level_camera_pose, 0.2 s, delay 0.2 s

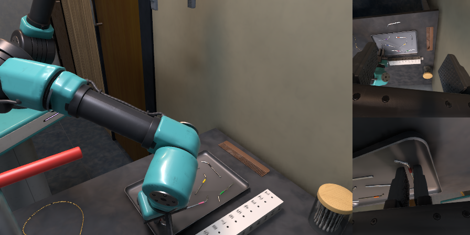R -40 507 400, -16 92 35, -92 -1 -39, 11. L -8 120 776, 2 100 -7, 95 0 30, 94. Camera 530, 0 53 85, 100 0 0
R490627350484592535408499461011 L498530444502600493595500530094

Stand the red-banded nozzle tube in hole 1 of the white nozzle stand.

R490627350484592535408499461000
